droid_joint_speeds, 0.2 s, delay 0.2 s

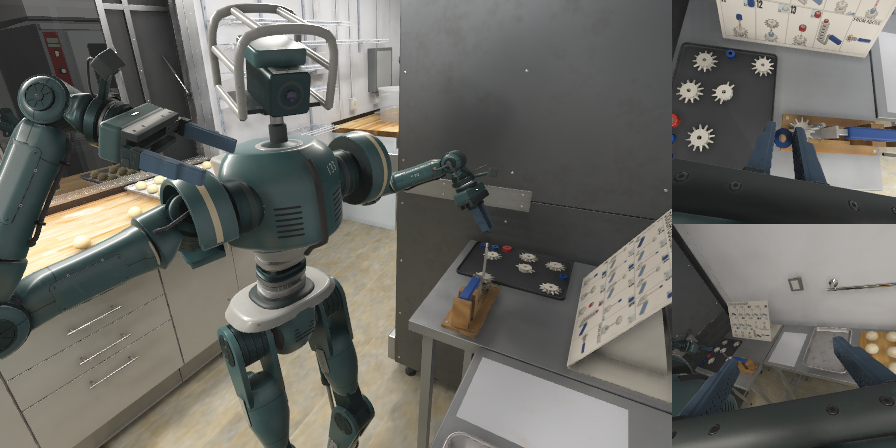R joints 43 78 42 134 -52 87 31, 230 -243 553, 67 64 -37, 67 -74 -8, 110. L joints -49 36 72 126 -105 82 -11, 247 537 190, 56 5 -83, 9 -100 0, 21. Torso joints 487. Base. Camera 721 -463 677, -68 60 -41, 68 73 -5

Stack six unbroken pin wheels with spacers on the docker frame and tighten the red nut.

[0.00, 0.00, 0.00, 0.00, 0.00, 0.00, 0.00, 0.00, 0.05, 0.08, -0.19, 0.11, -0.06, -0.07, 0.09, 1.00, 0.000, 0.000, 0.000, 0.00]
